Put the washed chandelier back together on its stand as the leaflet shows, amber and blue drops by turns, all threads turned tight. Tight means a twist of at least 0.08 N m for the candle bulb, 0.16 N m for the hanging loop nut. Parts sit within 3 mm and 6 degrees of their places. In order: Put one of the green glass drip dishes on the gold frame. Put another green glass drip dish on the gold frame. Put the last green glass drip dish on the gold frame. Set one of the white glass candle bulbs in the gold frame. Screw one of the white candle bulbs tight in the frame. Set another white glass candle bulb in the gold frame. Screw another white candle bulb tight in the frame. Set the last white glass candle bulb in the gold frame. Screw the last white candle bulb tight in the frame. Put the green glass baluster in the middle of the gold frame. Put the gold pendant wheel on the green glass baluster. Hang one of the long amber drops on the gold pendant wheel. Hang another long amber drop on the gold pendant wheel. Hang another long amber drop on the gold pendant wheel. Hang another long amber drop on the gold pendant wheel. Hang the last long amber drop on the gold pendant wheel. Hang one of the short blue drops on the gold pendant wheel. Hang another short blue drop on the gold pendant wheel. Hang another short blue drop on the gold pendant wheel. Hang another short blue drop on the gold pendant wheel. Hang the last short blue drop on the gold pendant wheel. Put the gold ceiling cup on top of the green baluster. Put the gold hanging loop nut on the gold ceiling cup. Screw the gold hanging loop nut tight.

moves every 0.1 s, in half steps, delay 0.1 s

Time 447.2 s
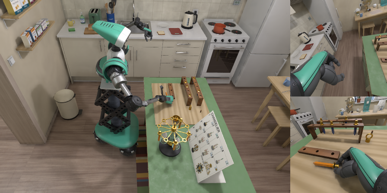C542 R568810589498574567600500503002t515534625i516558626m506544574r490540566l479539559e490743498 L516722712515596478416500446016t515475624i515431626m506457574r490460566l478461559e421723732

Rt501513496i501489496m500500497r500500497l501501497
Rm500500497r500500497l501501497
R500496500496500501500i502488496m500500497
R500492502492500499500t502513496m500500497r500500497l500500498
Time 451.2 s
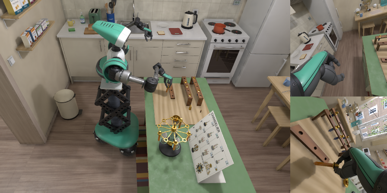C542 R565782600509590457600494508001t516535624i516558625m506545563r490543556l478541551e519728533 L517722712515596477416500446016t515475624i515431626m506457574r490460566l478461559e421723732

R493452414494488499500e473468413
R490450406491488497500e463464407
R489448402491488497500e456462408
R487450403491486497500e446464410
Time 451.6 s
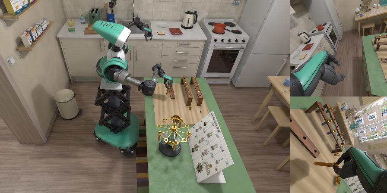C542 R564773582514588454598493516001t516535624i516558625m506545563r490543556l478541551e512721514 L517722712515596477416500446016t515475624i515431626m506457574r490460566l478461559e420723732

R487450403489486498500
R487448403489486498500
R487448403489486498500
R485450401491484497500
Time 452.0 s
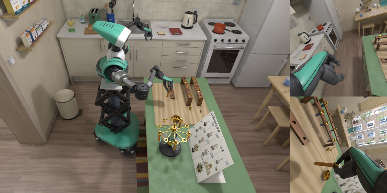C542 R562762562521584450596492527001t516535624i516558625m506545563r490543556l478541551e497716497 L517722712515596477416500446016t515475624i515431626m506457574r490460566l478461559e421723732

R483452401491484497500
R483452401491486495500
R483452401491486495500
R483452401491486495500
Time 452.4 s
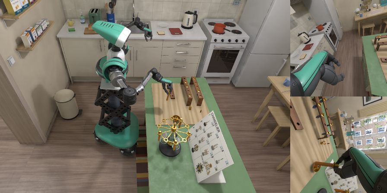C542 R559753545528581448593491536001t516535624i516558625m506545563r490543556l478541551e481714486 L516722712515596477416500446016t515475624i515431626m506457574r490460566l478461559e421723732

R481452402491486495500
R481452402491486495500
R480454400493486495500
R480456400493488495500e394514498
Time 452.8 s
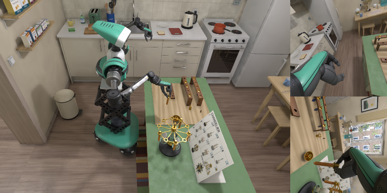C542 R555742522537576446588490547001t516535624i517558625m506545563r490543556l478541551e450714479 L516722712515596477416500446016t515475624i515431626m506457574r490460566l478461559e421723732

R478456398493490495500
R478458398495492497500
R478460398
R479462402500498498500e449510513
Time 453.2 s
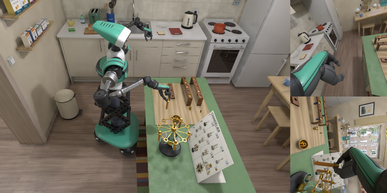C542 R551733501543573446584489553001t516535624i517558625m506545563r490543556l478541551e433717481 L516722712515596477416500446016t515475624i515431626m506457574r490460566l478461559e421723732

R480466406e459514511
R481476416e471512509
R484488430e479506508
R487500451500502498500e483504507
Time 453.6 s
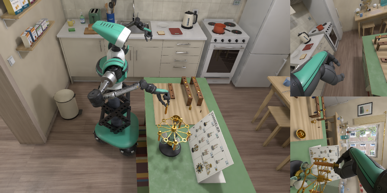C542 R547728483544572447583488554001t516535624i517558625m506545563r490543556l478541551e427719483 L516722712515596477416500446016t515475624i515431626m506457574r490460566l478461559e421723732

R491510471
R496508489t503517494
R499504496500500500500
hold
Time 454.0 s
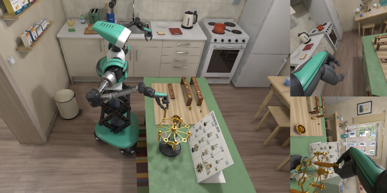C542 R546729478545572446584488553001t516535624i517558625m506545563r490543556l478541551e425719484 L517722712515596478416500446016t515475624i515431626m506457574r490460566l478461559e421724732

hold
hold
R499510504496500501500
R497518507492500499500
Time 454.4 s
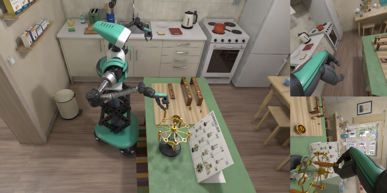C542 R546729478545572447584488553001t516535624i517558625m506545563r490543556l478541551e425719484 L516722712515596478416500446016t515475624i515431626m506457574r490460566l478461559e421724732

R497528507
R497534505
R498544502498498500500
R498552500
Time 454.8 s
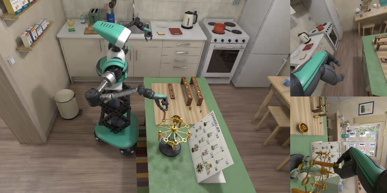C542 R545735479545570444584490554001t516535624i517558625m506545563r490543556l478541551e422719485 L516722712515596477416500446016t515475624i515431626m506457574r490460566l478461559e421724732

R500560500e492508503
R500562500
R500560500
R498560500
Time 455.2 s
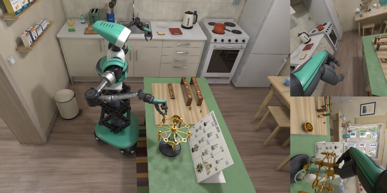C542 R546747478545569444583490554001t516535624i517558625m506545563r490543556l478541551e421720486 L516722712515596477416500446016t515475624i515431626m506457574r490460566l478461559e420723732

R500546500
R500532500
R500516500
hold
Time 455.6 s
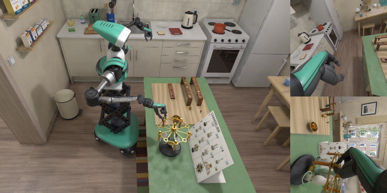C542 R546756478545569443583490554001t516535624i517558625m506545563r490543556l478541551e420720486 L517722712514596477416500446016t515475624i515431626m506457574r490460566l478461559e420723732

hold
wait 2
R500500500
R500502500
hold
